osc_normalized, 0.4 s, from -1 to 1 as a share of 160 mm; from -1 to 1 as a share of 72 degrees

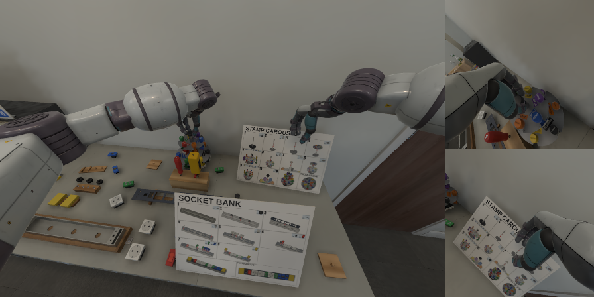R 687 -318 1088, -1 0 -100, 100 8 -1, 35, tips 21 30 153, 34 86 155, 9 86 155. L 814 160 1014, 0 0 -100, -49 -87 0, 21, tips 22 -40 153, 33 -78 154, 9 -83 154. Base. Head 0 42. Camera 196 -1 1458, 74 0 -67, 0 -100 0

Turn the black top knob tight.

[0.000, 0.000, 0.000, 0.000, 0.000, 0.000, 0.41, 0.000, 0.000, 0.000, 0.000, 0.000, 0.000, 0.000, 0.000, 0.000, -0.006, 0.009, -0.003, 0.004, 0.002, -0.597, 0.92, 0.001, -0.010, -0.006, 0.002, 0.006, 0.003, -0.006, 0.008, -0.002, 0.000, 0.000, 0.000, 0.000, 0.000]
